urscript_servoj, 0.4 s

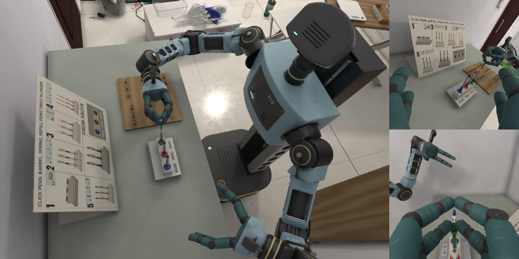R joints 52 39 -44 100 -51 51 -147, 487 7 237, 1 100 -6, 100 -1 -1, 0, tips 18 -6 130, 19 7 131, -19 9 132, -19 -10 131. L joints 21 45 37 117 -77 93 -91, 434 321 307, 61 -73 -30, -66 -68 32, 112, tips 19 66 131, 19 -66 131, -19 -66 131, -19 66 131. Torso joints 538. Base. Camera 556 362 875, -23 -41 -88, -96 27 12
servoj([0.9124, 0.6816, -0.7613, 1.7532, -0.8917, 0.8984, -2.5640]) # right
rq_move(255) # right
set_thumb([0.018, -0.006, 0.130]) # right
set_index([0.019, 0.007, 0.131]) # right
set_middle([-0.019, 0.009, 0.132]) # right
set_ring([-0.019, -0.010, 0.131]) # right
servoj([0.3633, 0.7884, 0.6428, 2.0452, -1.3506, 1.6243, -1.5940]) # left
rq_move(0) # left
set_thumb([0.019, 0.066, 0.131]) # left
set_index([0.019, -0.066, 0.131]) # left
set_middle([-0.019, -0.066, 0.131]) # left
set_ring([-0.019, 0.066, 0.131]) # left
set_torso([0.538])
set_base([0.000, 0.000, 0.0000])

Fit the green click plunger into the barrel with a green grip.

servoj([0.8793, 0.6772, -0.7593, 1.7466, -0.8871, 0.8971, -2.5937]) # right
set_thumb([0.018, -0.005, 0.130]) # right
set_index([0.019, 0.004, 0.129]) # right
set_middle([-0.019, 0.003, 0.129]) # right
set_ring([-0.019, -0.004, 0.129]) # right
set_base([0.000, 0.000, 0.0002])
